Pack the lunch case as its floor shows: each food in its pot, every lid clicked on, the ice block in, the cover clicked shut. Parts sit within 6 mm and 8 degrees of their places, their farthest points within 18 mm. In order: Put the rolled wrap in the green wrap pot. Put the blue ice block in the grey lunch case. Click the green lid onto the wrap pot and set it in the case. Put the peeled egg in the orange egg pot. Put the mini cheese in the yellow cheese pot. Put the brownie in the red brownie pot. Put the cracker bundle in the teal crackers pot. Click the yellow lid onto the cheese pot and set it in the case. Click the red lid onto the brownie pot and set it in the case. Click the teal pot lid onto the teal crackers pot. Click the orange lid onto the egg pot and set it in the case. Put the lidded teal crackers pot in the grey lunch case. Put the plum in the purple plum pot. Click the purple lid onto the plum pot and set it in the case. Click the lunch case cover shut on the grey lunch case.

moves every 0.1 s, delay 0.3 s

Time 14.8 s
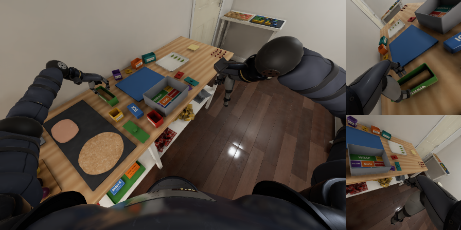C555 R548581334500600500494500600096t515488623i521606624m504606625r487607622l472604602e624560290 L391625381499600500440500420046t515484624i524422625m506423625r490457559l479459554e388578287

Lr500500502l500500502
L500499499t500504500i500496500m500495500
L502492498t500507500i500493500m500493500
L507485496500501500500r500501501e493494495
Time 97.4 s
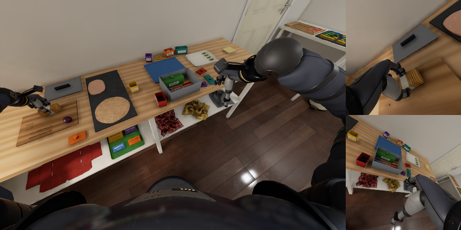C555 R548581334500600500494500600096t515488623i521606624m504606625r487607622l472604602e624559289 L318633351500600500560500420036t515480625i524429626m506429625r490460566l479461559e370560266

hold
Lm500503499r500500497l501500497
Li500505499r500500497
Ll501499498
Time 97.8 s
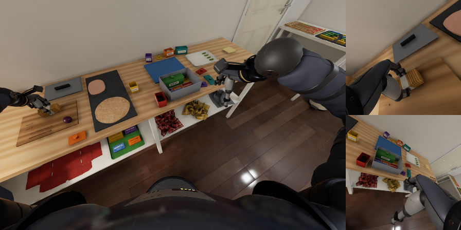C555 R548581334500600500494500600096t515488623i521606624m504606625r487607622l472604602e624559289 L318633351500600500560500420034t515479624i524430626m506429625r490460564l479461558e370560265

L500497500r500500497l500500498
L500493500
L500485500r500499497l500500498
L500476499
L500463499e495482490
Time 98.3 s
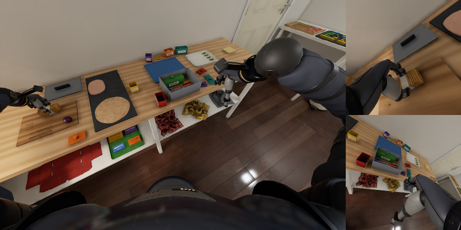C555 R548581334500600500494500600096t515488623i521606624m504606625r487607622l472604602e624559289 L318633351500600500560500420033t515478624i524430626m506430625r490460561l479460555e370560265

L501454499r500499499l500499499
L505453496
L510459490
L521475479
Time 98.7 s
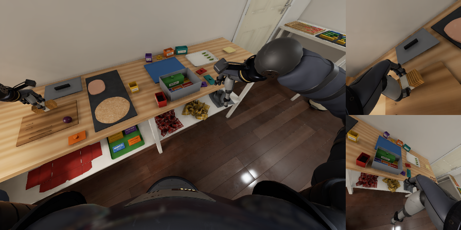C555 R548581334500600500494500600096t515488623i521606624m504606625r487607622l472604602e624559289 L318622351500600500560500420033t515478624i524430626m507430625r490459558l479460553e368555262

L530492471
L528499473
L521500480
L512501490
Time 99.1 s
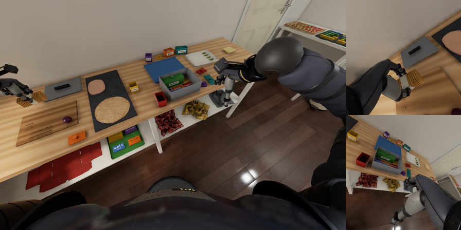C555 R548581334500600500494500600096t515488623i521606624m504606625r487607622l472604602e624559289 L323606346500600500560500420033t515478624i524430626m507430625r490458558l478459552e365550251

hold
hold
hold
hold
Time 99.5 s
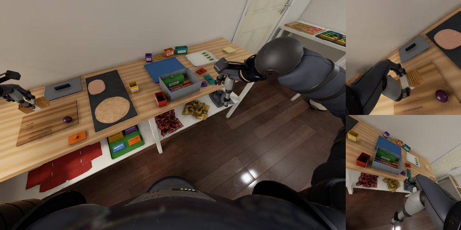C555 R548581334500600500494500600096t515488623i521606624m504606625r487607622l472604602e624559290 L332605338500600500561500420033t515478624i524430626m507430625r490458558l478459552e363551239

B501500496
B503500488
B505500478
L502499502 B507500470
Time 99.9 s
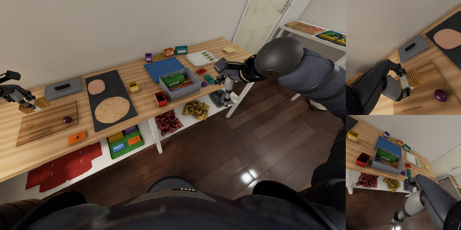C555 R548581334500600500494500600096t515488623i521606624m504606625r487607622l472604602e624559289 L332606338500600500560500420033t515478624i524430626m507430625r490458558l478459552e363551239

L502499502 B508500462
R502500500 B510500454
B512499447
L501500501 B513499442
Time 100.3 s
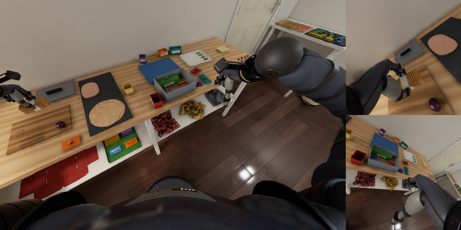C555 R548581334500600500494500600096t515488623i521606624m504606625r487607622l472604602e624559290 L332606338500600500560500420033t515478624i524430626m507430625r490458558l478459552e363551239

B514499437
B516499432
L501499500 B517499427
B518499424
